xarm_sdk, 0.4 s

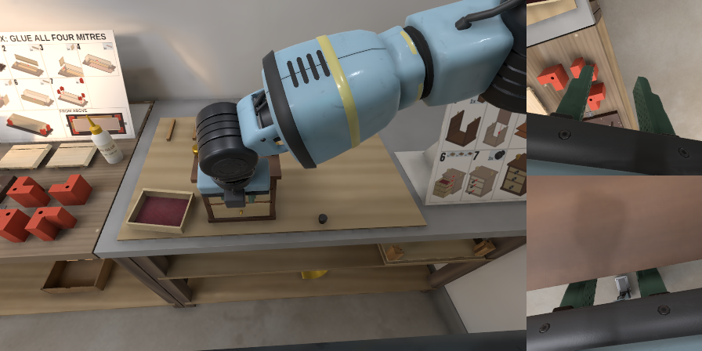R 464 29 121, 27 0 -96, 1 -100 0, 36. L 373 385 277, 0 0 -100, -87 50 0, 44. Base. Head -3 50. Camera 185 -4 519, 64 -3 -77, -5 -100 0
right.set_servo_cartesian([463.9, 29.0, 120.8, 179.8, -16.0, 0.4])
right.set_gripper_position(279)
left.set_servo_cartesian([372.9, 385.1, 277.0, 179.9, 0.1, -120.0])
left.set_gripper_position(337)
base.move(0.0, 0.0, 0.0)
head.move(-3.0, 50.1)

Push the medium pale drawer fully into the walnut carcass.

right.set_servo_cartesian([441.0, 15.9, 132.6, 179.8, -15.6, -0.1])
left.set_servo_cartesian([403.0, 367.2, 242.7, 179.9, 0.0, -131.7])
left.set_gripper_position(167)
head.move(-3.1, 50.1)
